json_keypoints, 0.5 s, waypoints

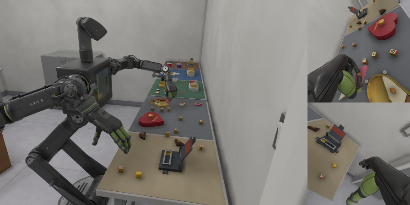R 287 -422 203, 0 -1 -100, 100 -1 0, 96, tips 15 -12 123, 21 106 124, 4 106 125, -13 107 122, -28 104 102. L 420 399 55, 1 -1 -100, -48 88 -1, 2, tips 18 -34 106, 18 -58 108, 6 -45 62, -10 -42 57, -22 -41 52. Base. Camera 513 -1000 611, -13 92 -38, 99 15 3
{"right": {"points": [287.3, -420.9, 323.1, 229.5, -421.1, 203.0, 345.5, -422.1, 203.1], "thumb": [14.9, -12.1, 123.1], "index": [21.1, 105.7, 124.2], "middle": [4.0, 106.3, 125.3], "ring": [-12.5, 106.7, 121.6], "little": [-28.1, 104.4, 102.2]}, "left": {"points": [419.0, 399.6, 175.3, 415.1, 408.7, 55.2, 425.8, 389.1, 55.5], "thumb": [17.9, -33.8, 106.0], "index": [18.3, -57.8, 108.2], "middle": [6.5, -44.6, 62.4], "ring": [-10.3, -41.8, 56.6], "little": [-21.7, -40.7, 51.6]}, "base": [0.0, 0.0, 0.000]}

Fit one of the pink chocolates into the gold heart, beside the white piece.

{"right": {"points": [287.5, -421.1, 323.0, 229.6, -421.2, 202.9, 345.6, -422.3, 203.1], "thumb": [14.9, -12.0, 123.1]}, "left": {"points": [390.9, 420.2, 160.3, 389.0, 429.3, 40.3, 394.4, 409.5, 40.4], "thumb": [18.7, -37.6, 103.4], "index": [19.4, -51.9, 105.3], "middle": [6.5, -44.8, 62.2], "ring": [-10.3, -42.8, 55.6], "little": [-21.7, -41.7, 50.6]}, "base": [-0.2, 0.2, 0.000]}
